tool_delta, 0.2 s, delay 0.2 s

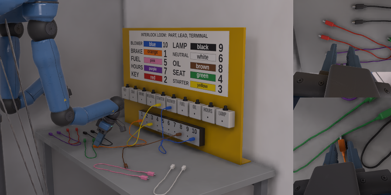R -249 568 1864, -45 89 10, 22 1 97, 24. L -444 461 2130, 23 97 10, 41 0 -91, 24. Base. Camera 596, 0 18 98, 100 2 0

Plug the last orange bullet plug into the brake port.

R497499507500499500500 L500500500 B500500500
